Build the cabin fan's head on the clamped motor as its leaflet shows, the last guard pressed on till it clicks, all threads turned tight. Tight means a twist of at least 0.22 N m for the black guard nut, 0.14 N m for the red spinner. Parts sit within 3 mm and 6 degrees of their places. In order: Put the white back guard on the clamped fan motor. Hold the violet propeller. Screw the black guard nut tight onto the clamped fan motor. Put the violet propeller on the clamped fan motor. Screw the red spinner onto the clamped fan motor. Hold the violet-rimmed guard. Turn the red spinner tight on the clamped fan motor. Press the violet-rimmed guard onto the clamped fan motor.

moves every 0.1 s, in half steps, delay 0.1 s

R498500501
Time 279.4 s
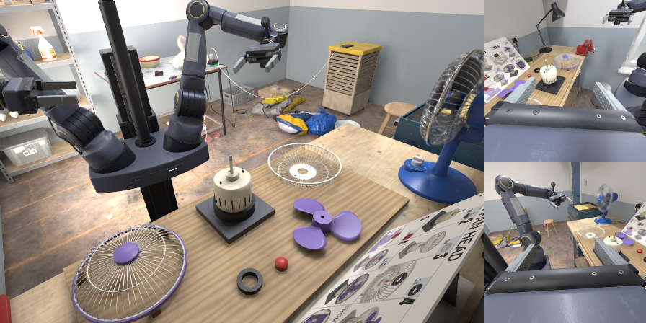C534 R395553412587516547547501412110e318525456 L505560470454528416415514551110e460526543

L498500501 B504500503
B516502511
B532504521
B545506530
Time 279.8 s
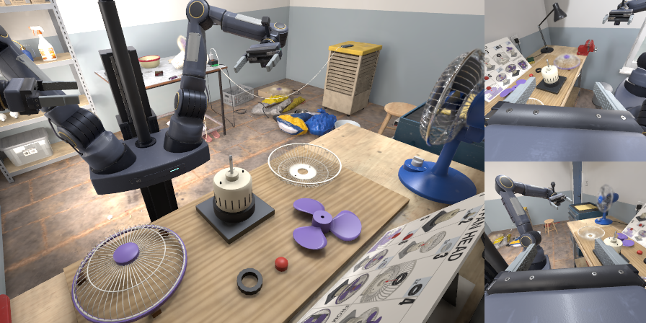C534 R399553410586516549549500413110e320525453 L507560470456527415414514549110e460526542

B554507536
L503500498 B557508539
B555508538
B551507535
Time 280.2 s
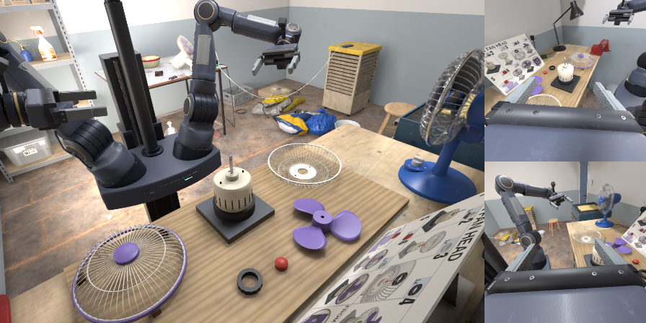C534 R422553392580516557558501419110e337525429 L523560463464528411409514540110e468526531

B540505528
B525503517
hold
hold
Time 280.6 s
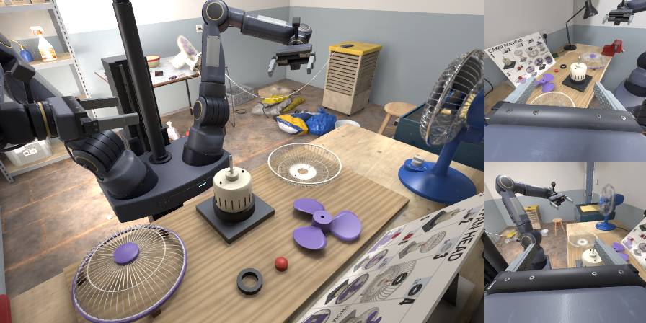C534 R438553382576516563564501423110e353525410 L535560460471528409407514534110e475526523

hold
hold
hold
hold
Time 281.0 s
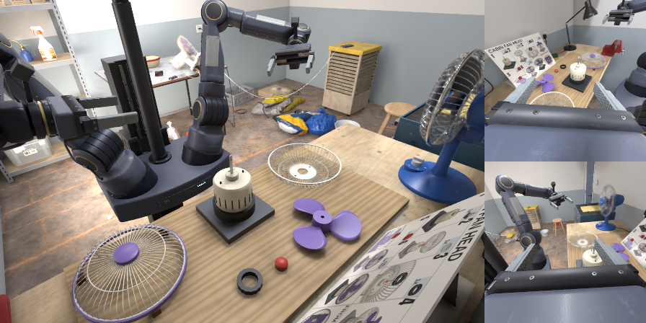C534 R438553382576516563564501423110e353525410 L534560460471528408407514534110e476526523

R498498501
hold
hold
L500514500506502488460
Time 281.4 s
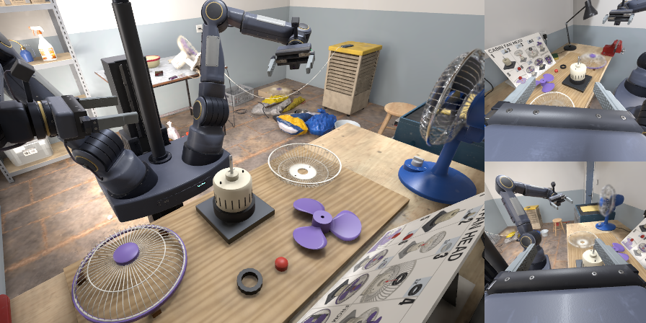C534 R438553382576516563564501423110e353525410 L534560460471528408407514534110e476526523

L501534502513504475460
L501564504521506456460
L501592507530510441500
L503614510537516436460
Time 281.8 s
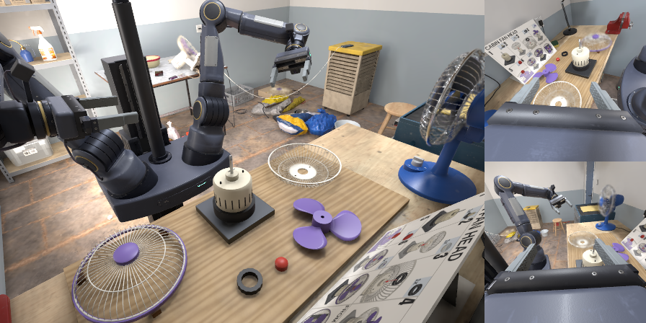C534 R438553382576516563564501423110e353525410 L534570461476544413413530539089e474526524

L504628512540520434460
L504632512541522438466
L505632514544526439500
L506620511546528442500
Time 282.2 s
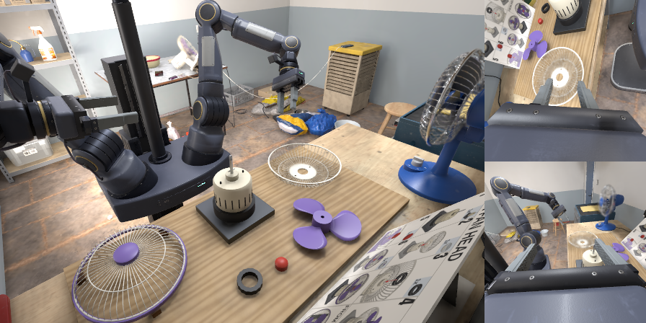C534 R438553382576516563564501423110e353525410 L535597463492574433440550562039e471527526

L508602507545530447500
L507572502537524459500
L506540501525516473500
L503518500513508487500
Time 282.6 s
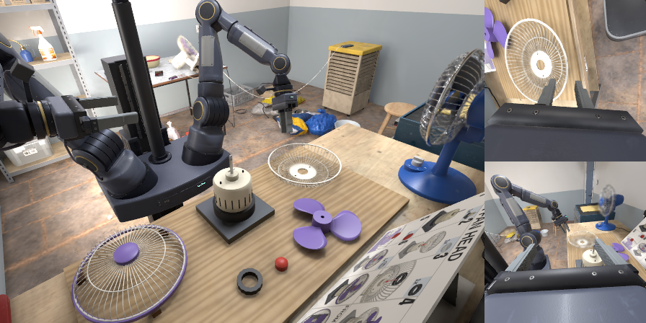C534 R438553382576516563563501423110e353525410 L537616464509590457471544585036e472526523

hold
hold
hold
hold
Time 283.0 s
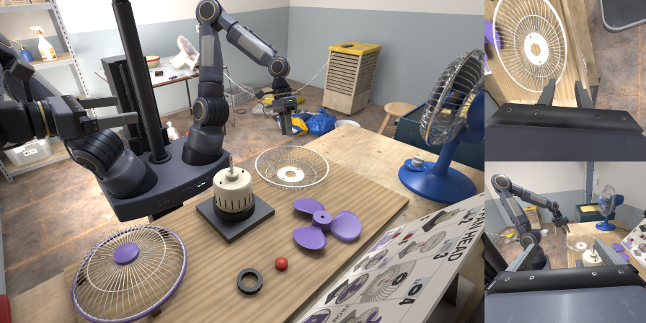C534 R438553382576516563564501423110e353525410 L537617464511591460475542587036e472525522

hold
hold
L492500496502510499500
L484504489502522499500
